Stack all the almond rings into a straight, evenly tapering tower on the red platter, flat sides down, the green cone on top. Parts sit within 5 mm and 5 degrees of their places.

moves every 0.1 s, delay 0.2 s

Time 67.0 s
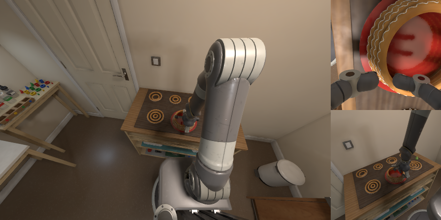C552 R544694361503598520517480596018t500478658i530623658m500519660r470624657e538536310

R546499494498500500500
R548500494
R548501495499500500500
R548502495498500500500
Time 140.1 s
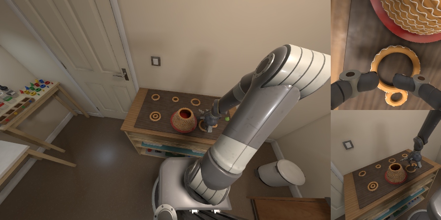C553 R581696360499599514499486599018t500479658i530625657m500519660r470624657e569538305

R510513496500500500500
R505509498
hold
hold
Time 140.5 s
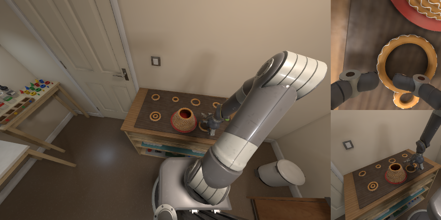C552 R587703358499599513499487599018t500479658i530625657m500519660r470624657e576544309

hold
R500500500
R500502500
R500510499
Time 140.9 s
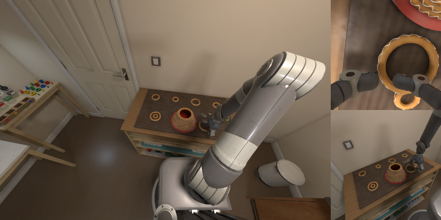C552 R587704358500599513499487599018t500479658i530625657m500519660r470624657e576545310

R500517499
R500518500
R500515500
R499512499
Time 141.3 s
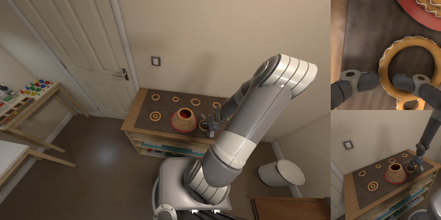C553 R587709357500599513499487599018t500479658i530625657m500519660r470624657e578548313

R499509499
R500506500
R501503500t500506500m500495500
R500502500
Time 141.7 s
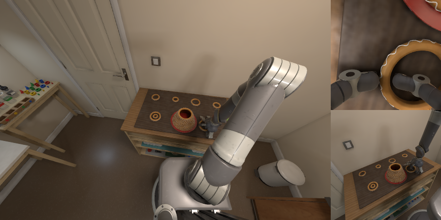C553 R587714357500599513499487599018t500479658i530625657m500519660r470624657e579552317

R500502501m500495500
R500501502t500498500m500499499
Rt500500499i500499501m500495497r500498502
Rt500503498i500495504m500492495r500493506
